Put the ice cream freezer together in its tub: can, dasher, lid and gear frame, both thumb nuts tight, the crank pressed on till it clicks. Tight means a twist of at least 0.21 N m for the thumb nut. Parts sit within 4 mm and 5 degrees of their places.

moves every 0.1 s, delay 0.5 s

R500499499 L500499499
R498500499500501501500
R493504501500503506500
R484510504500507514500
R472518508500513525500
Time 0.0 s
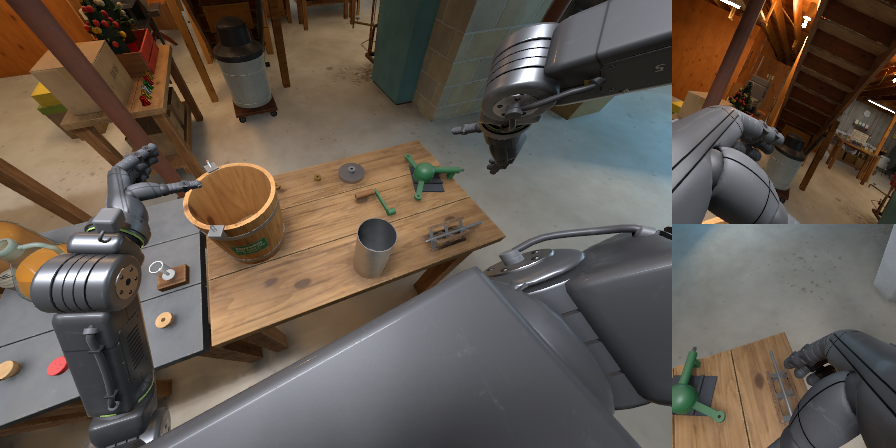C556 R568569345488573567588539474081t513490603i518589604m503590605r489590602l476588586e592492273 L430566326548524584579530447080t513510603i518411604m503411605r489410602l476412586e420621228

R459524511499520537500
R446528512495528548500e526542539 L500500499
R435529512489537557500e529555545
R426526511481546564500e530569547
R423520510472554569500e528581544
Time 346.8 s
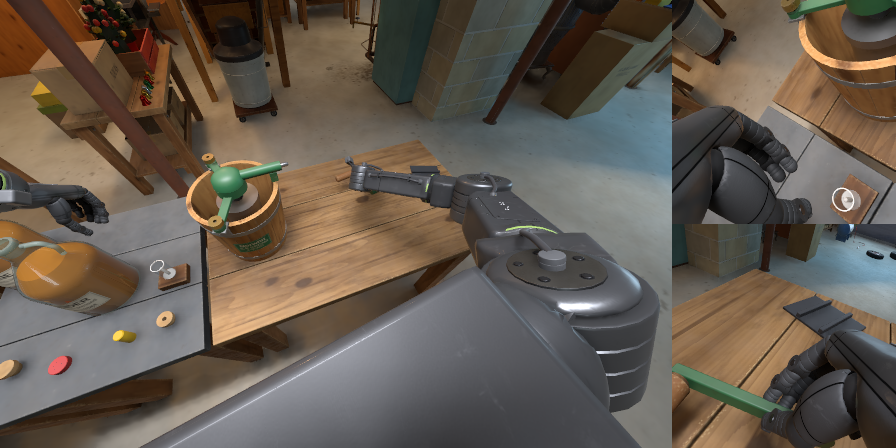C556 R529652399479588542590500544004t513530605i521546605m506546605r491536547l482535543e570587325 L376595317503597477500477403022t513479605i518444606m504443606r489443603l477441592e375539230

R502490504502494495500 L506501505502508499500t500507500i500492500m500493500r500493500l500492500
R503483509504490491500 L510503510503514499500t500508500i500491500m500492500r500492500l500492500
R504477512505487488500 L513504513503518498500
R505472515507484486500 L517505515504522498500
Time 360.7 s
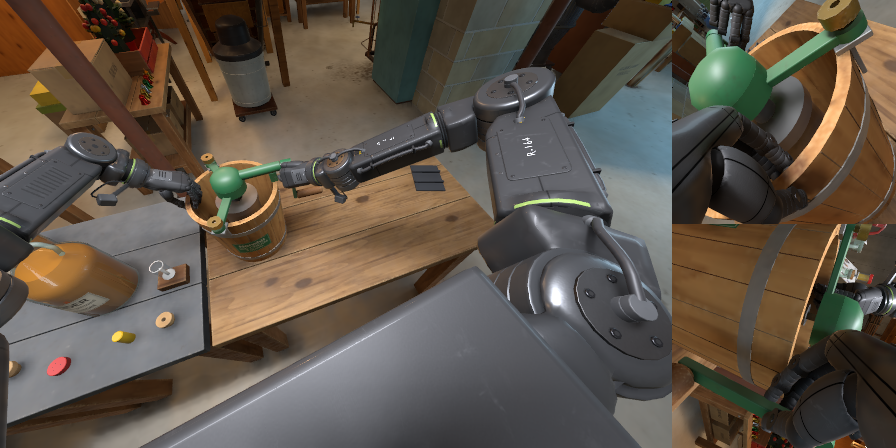C556 R468612368470553579407503463004t513530604i520547605m505546605r491536547l482535543e566549335 L404617346500600500407500464006t513471604i518453605m505452605r490449602l478448591e394560268

Ri499501500
Rt499499499i499502500m499502500
Rt499499500i500502500m500502500
Rt499496500i500506500m500507500r500499501l500500501
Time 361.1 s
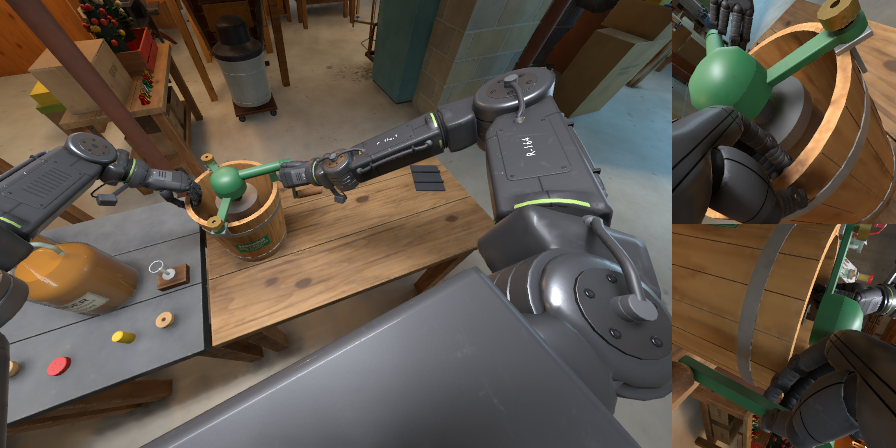C556 R468612368470553579407503463005t514529605i522547605m505546606r491536547l482535543e566549335 L404617346500600500407500464006t513471604i518453605m505452605r490449602l478448591e394560268

Rt500491500i500511500m500511500r500499504l500499503
Ri500510500m500511499r500499503
Rr500499505l501499504
Rt500498500m500507500r500499504
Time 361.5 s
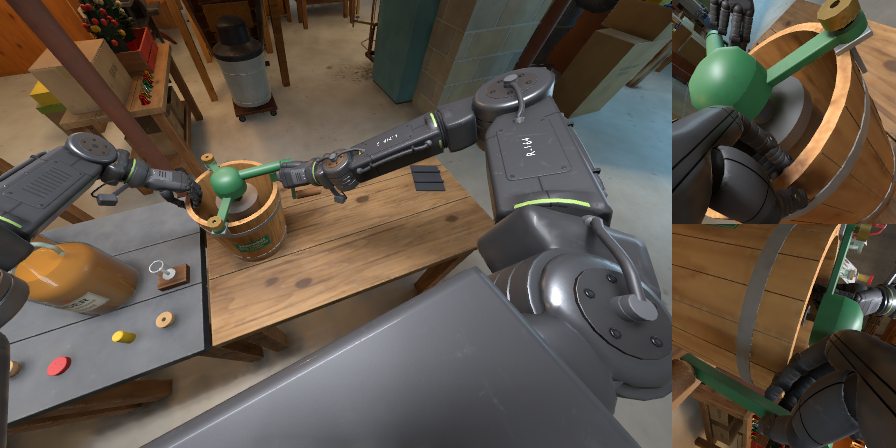C556 R468612368470553579407503463010t513527605i520550605m505548606r491536547l482535543e566549335 L404617346500600500407500464006t513471604i518453605m505452605r490449602l478448591e394560268

Rm500508501r500500504l500499503
Rm500508502r500500502l500499502
Rm501509502
R498499498501500499500m501510502
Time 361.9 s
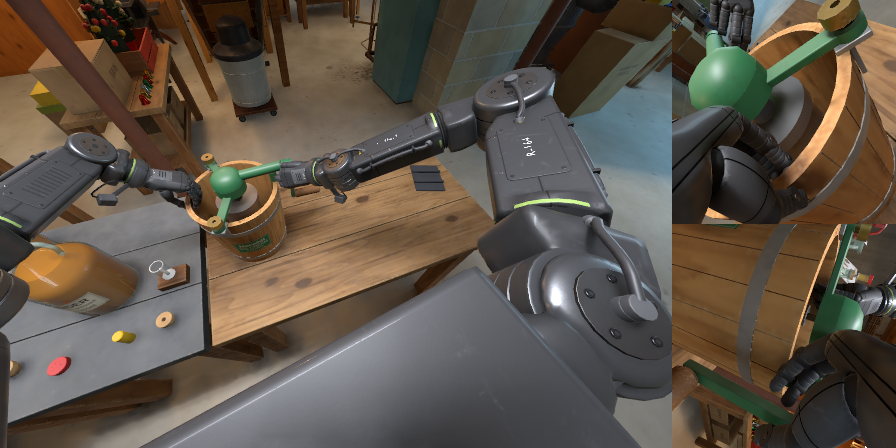C556 R468612368470553579407503463027t513518605i520560605m505556604r492534551l482534546e566549335 L404617346500600500407500464006t513471604i518453605m505452605r490449602l478448591e394560268

R498499498503498499500
R498498497506496498500m500510501
R499498497511492496500m500511501
R499497497515488495500
R500497498518486494500m500511502
R500497498520485494500
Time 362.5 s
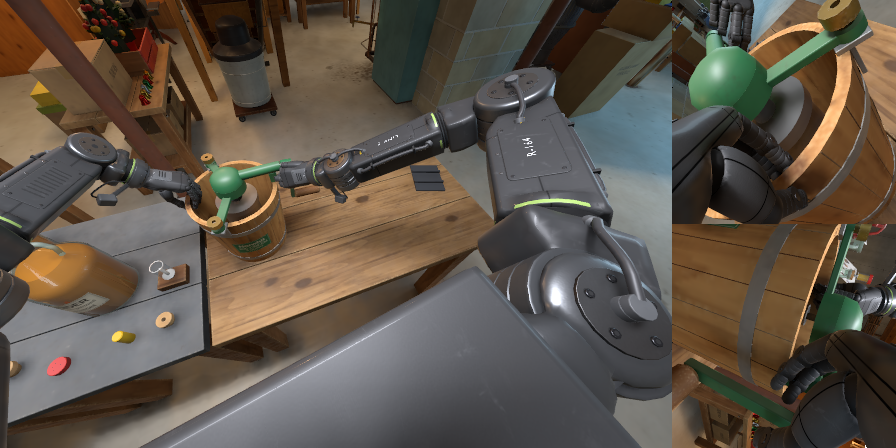C556 R468612368470553580407503463029t513518605i520561605m506558605r492534555l482532550e566549335 L404617346500600500407500464006t513472604i518453605m505452605r490449602l478448591e394560268

R501498498520484494500e503501499
R501498499520484494500
R502498499520484493500m499503500 Lm499511494r501504499l499503499
R502497499520485493500m499500500
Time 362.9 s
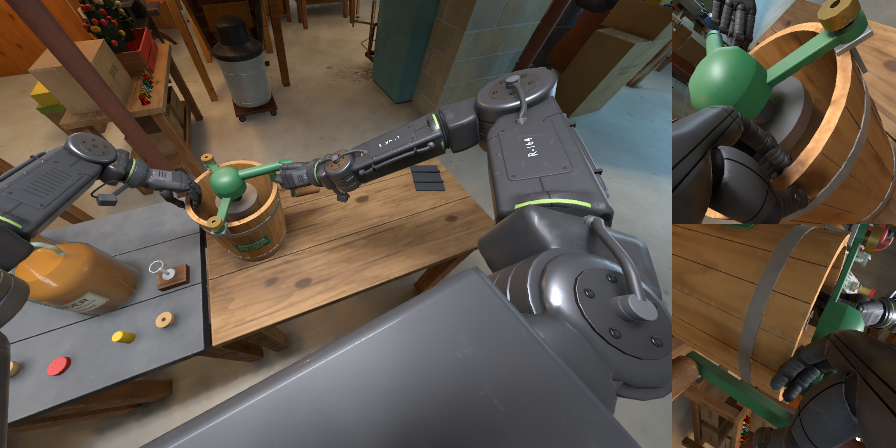C556 R468611368465544582411511456030t513518605i520561605m506560605r492534555l482532550e568549334 L404617346500600500407500464006t513472604i518453605m505452605r490449602l478448591e394560268

R503497499521485493500m500495499
R503497499521485494500m500493499 Lt503466480m500510495r500505498
R503497499520484494500m500494499
R503496500520484494500
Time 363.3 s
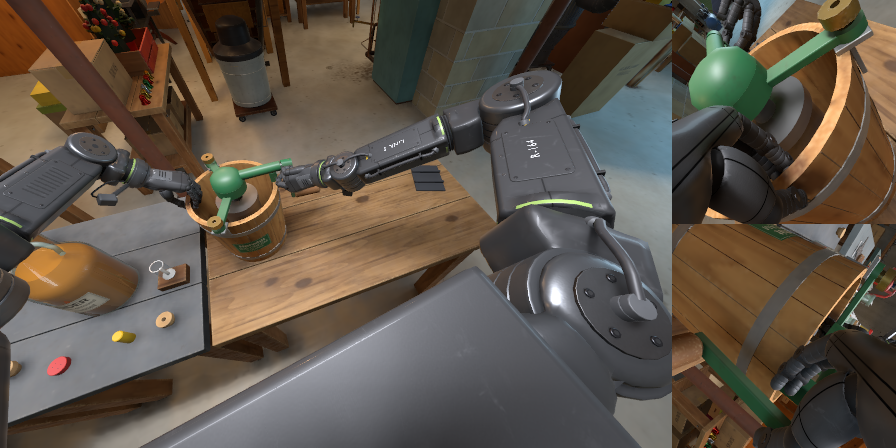C556 R469610368453529583421528445035t513518605i520561605m506568606r492534555l482532550e570549334 L404617346500600500407500464006t513471604i518453605m505452605r490449602l478448591e394560268

R503496500519485494500
R502497500518486494500
R501497500515489496500
R501497500511492497500
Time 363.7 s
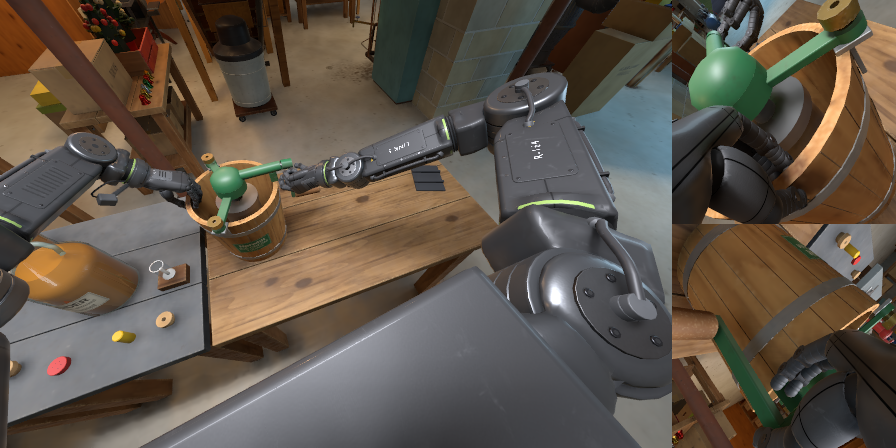C556 R469609368440514579433546441032t513518605i520561605m505563605r492534555l482532550e572551333 L404617346500600500407500464006t513471604i518453605m504452605r490449602l477448591e394560268

R501498499507495498500
hold
hold
hold
